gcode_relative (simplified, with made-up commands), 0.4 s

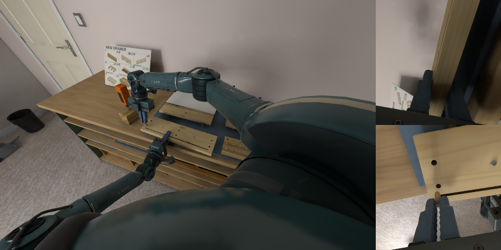R 594 -182 95, -9 16 -98, -86 -51 -1, 6. L 472 -244 44, 49 -87 0, 0 0 -100, 18. Base. Head -40 46. Camera 91 -52 548, 53 -45 -72, -64 -77 0

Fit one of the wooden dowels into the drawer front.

T1 G91 G1 X0.1 Y-7.4 Z-7.7 A0.0 B0.0 C0.0 S0.5
T2 G91 G1 X0.0 Y0.0 Z0.0 A0.0 B0.0 C0.0 S0.0
